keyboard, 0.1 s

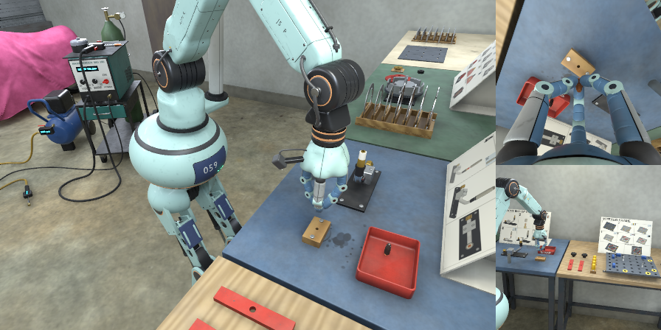R 132 425 488, 0 100 -1, 37 1 93, 5, tips 0 -9 147, 10 5 146, -9 6 147. Base. Camera 518, -2 55 83, 100 4 0

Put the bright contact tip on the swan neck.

> d3 r23 w4 q6 x5 middle 0 -2 0
